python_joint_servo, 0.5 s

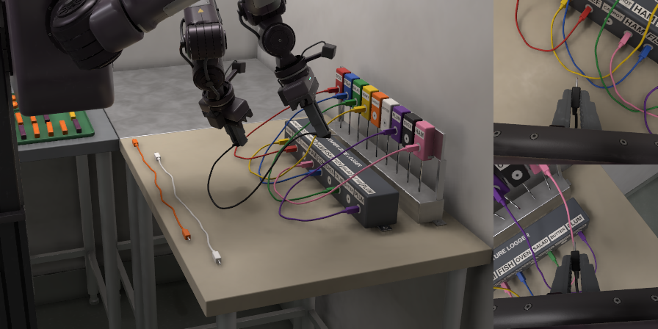R joints 120 18 -128 105 -67 -5 22, 544 -146 202, 40 -24 -88, -51 -86 0, 11. L joints 108 3 -127 112 -70 -15 46, 439 73 111, 41 23 -88, 49 -87 -1, 11. Torso joints 803. Base. Camera -128 -1575 812, 31 86 -40, 94 -34 0
right.servo_j([2.094, 0.318, -2.238, 1.824, -1.173, -0.090, 0.380])
right.gripper.move(0.011)
left.servo_j([1.891, 0.047, -2.216, 1.951, -1.227, -0.265, 0.795])
left.gripper.move(0.011)
torso.move(0.803)
base.move(0.000, 0.000, 0.000)

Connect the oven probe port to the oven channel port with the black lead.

right.servo_j([1.938, 0.424, -2.162, 1.529, -0.996, -0.116, -0.320])
right.gripper.move(0.000)
left.servo_j([1.857, -0.059, -2.193, 1.678, -1.044, -0.254, 0.284])
left.gripper.move(0.000)
